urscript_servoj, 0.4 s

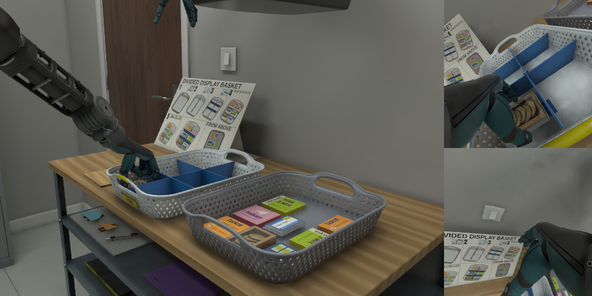R joints 122 12 -129 77 -59 104 -7, 543 -148 463, 9 2 -100, -54 -84 -7, 96, tips 15 -12 123, 21 106 124, 4 106 125, -13 107 122. L joints 54 51 -112 102 85 -20 -50, 306 138 29, -1 1 -100, 1 100 1, 42, tips 16 -8 124, 15 -87 125, 6 -43 74, -10 -40 66. Torso joints 589. Base. Camera -530 591 367, 73 -64 -25, -66 -75 0
servoj([2.1287, 0.2063, -2.2444, 1.3514, -1.0255, 1.8099, -0.1287]) # right
rq_move(0) # right
set_thumb([0.015, -0.012, 0.123]) # right
set_index([0.021, 0.106, 0.124]) # right
set_middle([0.004, 0.106, 0.125]) # right
set_ring([-0.013, 0.107, 0.122]) # right
servoj([0.9474, 0.8829, -1.9521, 1.7829, 1.4861, -0.3465, -0.8759]) # left
rq_move(143) # left
set_thumb([0.016, -0.008, 0.124]) # left
set_index([0.015, -0.087, 0.125]) # left
set_middle([0.006, -0.043, 0.074]) # left
set_ring([-0.010, -0.040, 0.066]) # left
set_torso([0.589])
set_base([0.000, 0.000, 0.0000])

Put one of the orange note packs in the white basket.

servoj([1.0261, 0.9561, -1.9635, 1.9308, 1.3749, -0.3993, -0.7239]) # left
rq_move(142) # left
set_ring([-0.010, -0.040, 0.065]) # left
